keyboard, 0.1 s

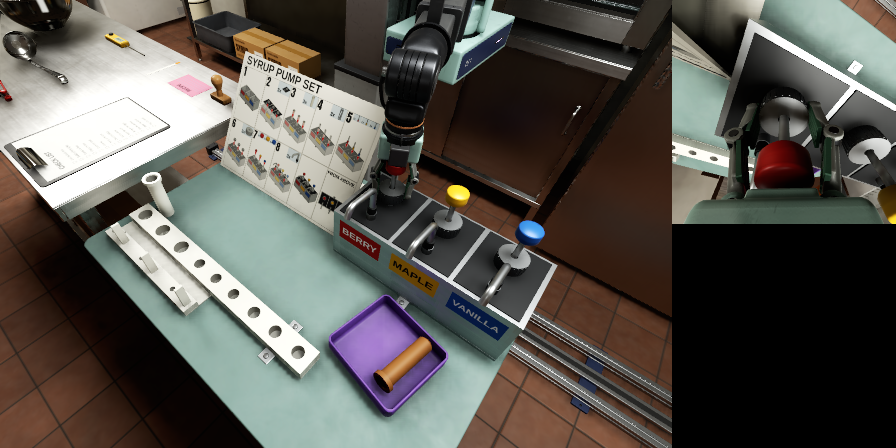R 120 479 523, 0 100 0, 98 0 -19, 51. Base. Camera 634, 1 75 66, 100 -2 0

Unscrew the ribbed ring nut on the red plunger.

> e6 z10
